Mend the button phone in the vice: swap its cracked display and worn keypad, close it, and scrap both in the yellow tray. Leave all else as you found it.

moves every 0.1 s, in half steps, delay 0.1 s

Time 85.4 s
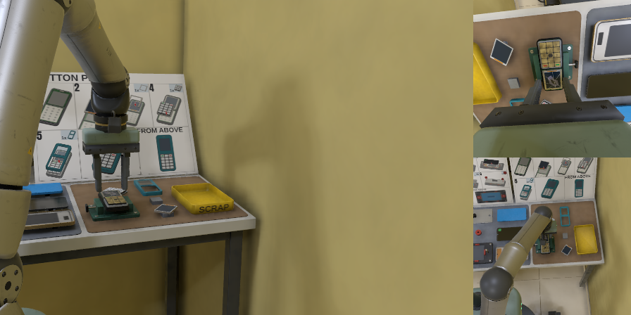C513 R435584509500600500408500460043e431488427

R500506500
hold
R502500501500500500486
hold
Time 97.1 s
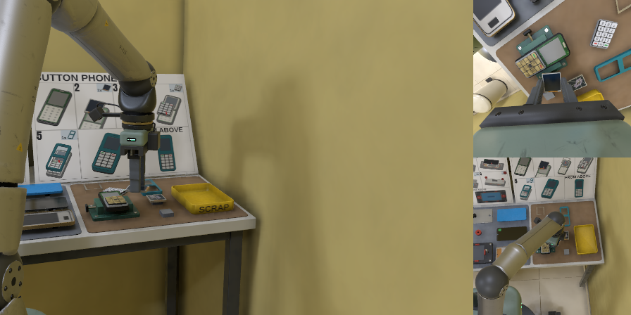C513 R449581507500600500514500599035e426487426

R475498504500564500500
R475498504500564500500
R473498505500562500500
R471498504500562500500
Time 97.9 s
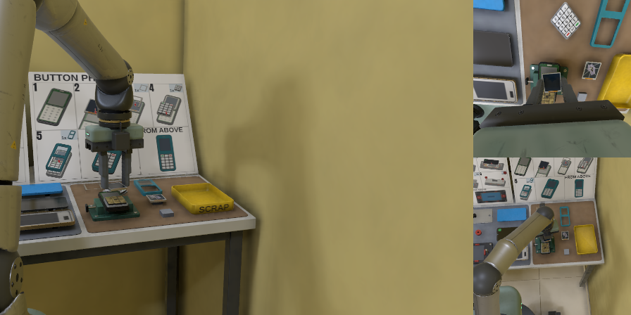C513 R437581508500600500586500551035e421487427

R493514502500518500500
R498508499500508500500
R498504499
hold
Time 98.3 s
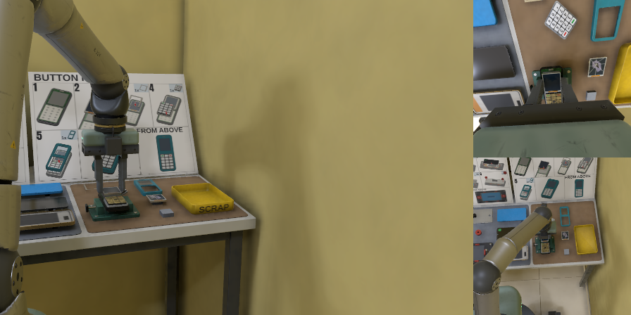C513 R435584509500600500592500540035e419488428

hold
R500504500
R502506501
R502508501
R500508500
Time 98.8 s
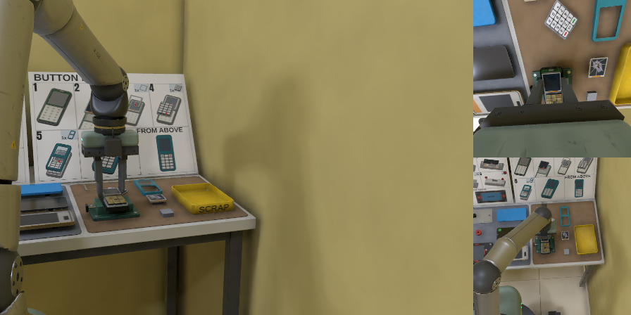C513 R435585509500600500592500540035e419488428

R498508499
R500506500
R500506500
R500508500
hold
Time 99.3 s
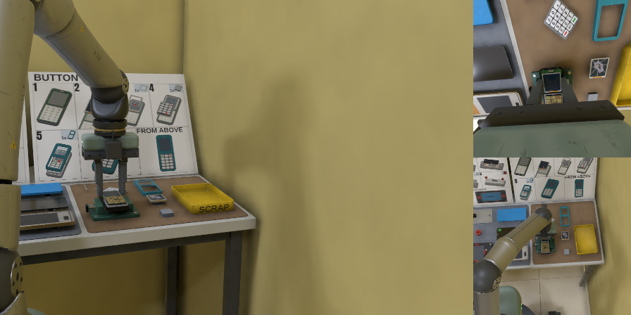C513 R435586509500600500592500540035e419488429

hold
R500504500
R500502500500500500510
R500500500500500500509
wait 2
R500498500500498500500
R499488504500490500500
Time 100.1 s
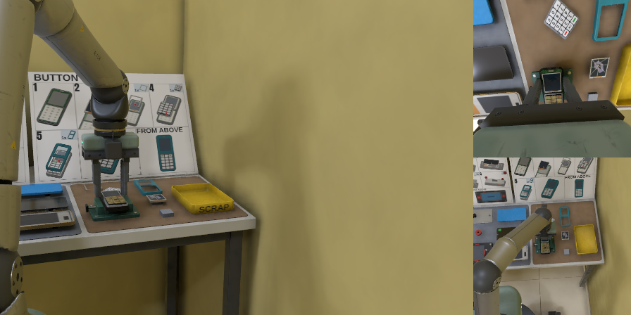C513 R435586509500600500592500540044e419488429

R495478509500480500500
R489478517500462500500
R486484527500448500504
R485490531500442500500
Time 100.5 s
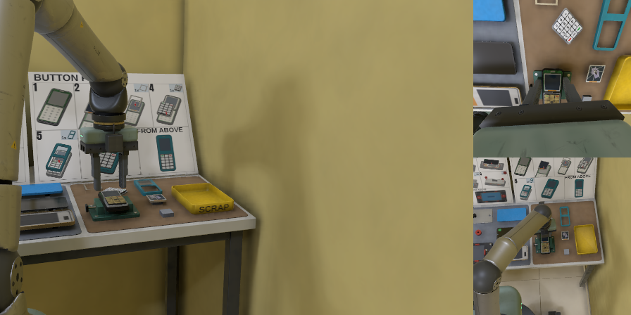C513 R434582511501600500584500555044e420488429

R483492528500438500500
R484494526500438500500
R487498525499440502500
R487500525499440502500
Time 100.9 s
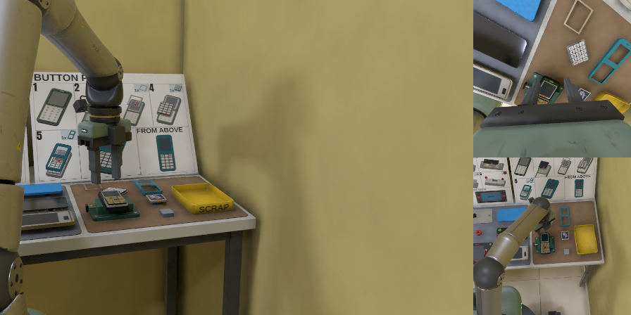C513 R430580518501600500545500589048e421491434

R487498523500438500500
R487500523500438500500
R488500521500440500500e500510517
R488500521500440500500e498510516
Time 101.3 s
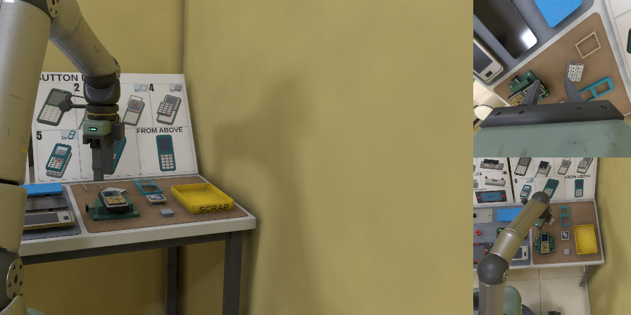C513 R428580522500600500505500600048e422492437

R486500521500438500504
R490502522500440500500
R490502522500440500500
R488502521499438502500
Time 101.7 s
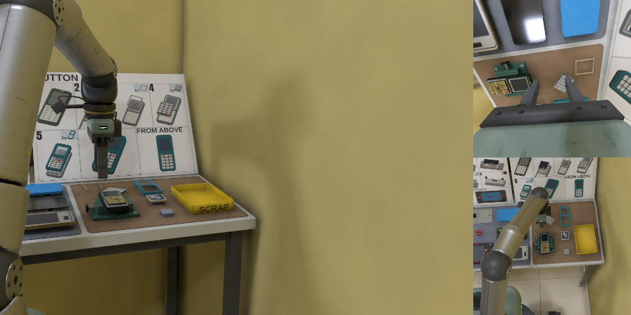C513 R425580528501600500454501589052e423495442

R488502521501438503500
R487504523500440500500
R487502523500440500500
R487504523500438500500
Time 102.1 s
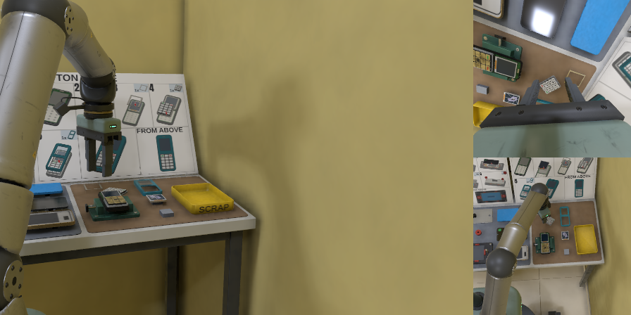C513 R423580532500600500422500562052e425498445

R488504521502440501500
R485506524500440500500
R486506527500438500500
R486510527500438500500
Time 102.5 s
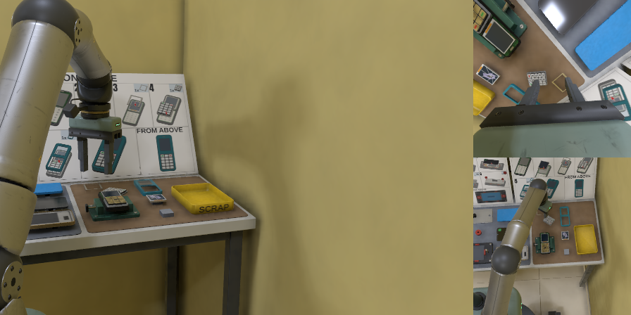C513 R419581537500600500402500520052e426501450

R486512527500440500500
R485516524500446500500
R488520521500456500500
R493518514502472501500
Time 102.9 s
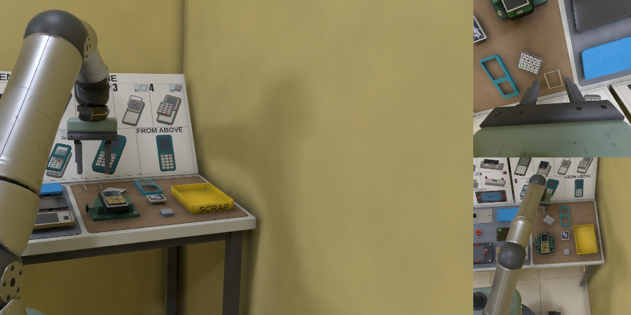C513 R416585544500600500404500471052e428508457

R497516508502484501500
R500508500
R500506500500498500500
hold
